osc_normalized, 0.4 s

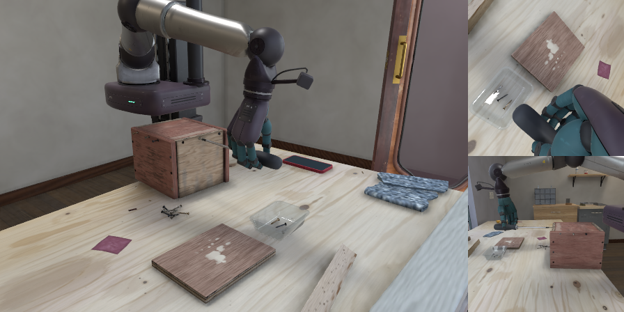R 194 610 155, -51 -9 -85, 86 -4 -51, 23, tips 15 27 124, 22 64 125, 4 65 125, -12 61 121, -28 61 109. Camera 825 1052 422, -73 -60 -32, -64 77 0

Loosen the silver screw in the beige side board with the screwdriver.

[-0.010, 0.004, 0.003, -0.052, -0.452, -0.001, 0.83, 0.000, 0.000, 0.000, 0.000, 0.000, 0.000, 0.000, 0.000, 0.000, 0.000, 0.000, 0.000, 0.000, 0.000, 0.000]
